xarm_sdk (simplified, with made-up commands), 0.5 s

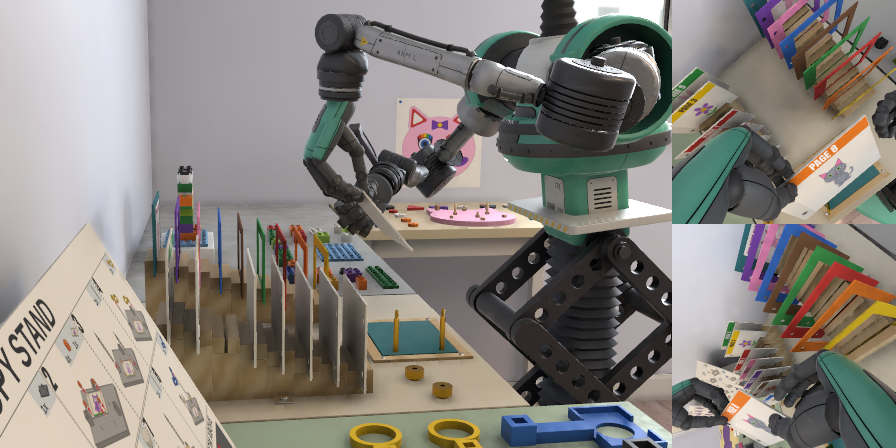R 410 79 204, 8 99 11, 76 1 -65, 14, tips 15 32 124, 21 61 125, 4 62 125, -12 62 122, -28 64 109. L 445 230 243, -59 -5 -81, -81 11 58, 0, tips 16 -39 124, 21 -53 125, 5 -51 125, -12 -50 121, -27 -49 110. Base. Camera 664 1334 391, -17 -97 -17, -99 17 1
right.set_servo_cartesian([409.9, 79.4, 204.2, -80.6, -49.0, -11.9])
right.set_gripper_position(127)
right.move_thumb(14.8, 32.1, 124.4)
right.move_index(21.0, 61.4, 125.2)
right.move_middle(4.1, 61.7, 125.3)
right.move_ring(-12.4, 61.8, 121.8)
right.move_little(-27.7, 63.9, 109.4)
left.set_servo_cartesian([444.7, 230.0, 242.7, 144.4, -6.0, -93.6])
left.set_gripper_position(0)
left.move_thumb(15.9, -39.3, 123.6)
left.move_index(20.9, -53.2, 125.4)
left.move_middle(4.6, -51.2, 125.2)
left.move_ring(-12.4, -49.6, 121.1)
left.move_little(-27.3, -49.1, 109.6)
base.move(0.0, 0.0, 0.0)

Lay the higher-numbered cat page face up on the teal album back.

right.set_servo_cartesian([411.7, 84.4, 202.0, -79.9, -48.9, -11.9])
right.move_thumb(14.7, 32.2, 124.4)
right.move_middle(4.1, 61.8, 125.4)
right.move_ring(-12.5, 61.7, 121.8)
right.move_little(-27.7, 63.9, 109.5)
left.set_servo_cartesian([442.9, 227.7, 240.7, 144.1, -6.2, -93.5])
left.set_gripper_position(2)
left.move_thumb(16.4, -53.9, 118.0)
left.move_index(20.2, -44.1, 121.9)
left.move_middle(4.4, -46.9, 123.1)
left.move_ring(-12.1, -48.6, 120.3)
left.move_little(-27.1, -49.8, 109.6)
base.move(0.1, 0.0, 0.0)
